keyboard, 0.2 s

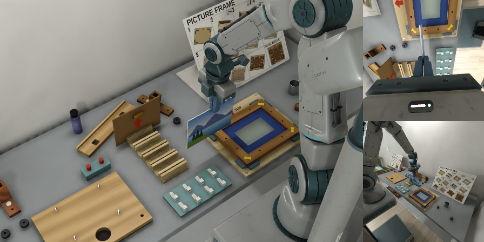R 97 1025 1011, -2 100 2, 60 2 -80, 2. Base. Camera 1224, 0 73 68, 100 0 0

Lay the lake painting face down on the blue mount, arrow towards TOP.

> d31 r2 w23 k1 e5 l1 x2
